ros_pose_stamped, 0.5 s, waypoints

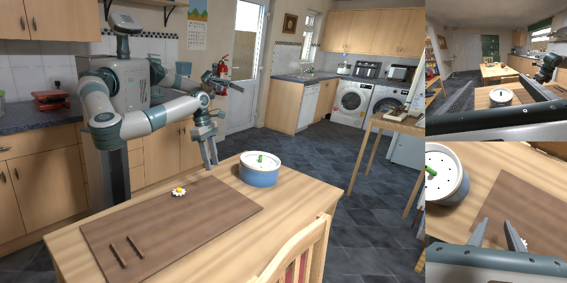R 646 -242 118, 29 -5 -96, -16 -99 0, 45. L 586 173 349, 78 -63 -7, -61 -78 13, 128. Base. Camera 940 -1083 583, -31 87 -38, 93 36 6
right_pose: {position: {x: 0.6464, y: -0.2425, z: 0.1183}, orientation: {x: 0.986, y: -0.079, z: 0.149, w: 0.012}}
right_gripper: {position: 0.0450}
left_pose: {position: {x: 0.5860, y: 0.1730, z: 0.3492}, orientation: {x: 0.704, y: -0.198, z: 0.627, w: 0.268}}
left_gripper: {position: 0.1280}
base: {forward: 0.0000, left: 0.0000, turn_left: 0.000}

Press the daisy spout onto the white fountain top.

right_pose: {position: {x: 0.5225, y: -0.3343, z: 0.1036}, orientation: {x: 0.962, y: -0.103, z: 0.250, w: 0.028}}
left_pose: {position: {x: 0.5859, y: 0.1724, z: 0.3493}, orientation: {x: 0.705, y: -0.197, z: 0.627, w: 0.268}}
base: {forward: 0.0001, left: 0.0001, turn_left: 0.000}
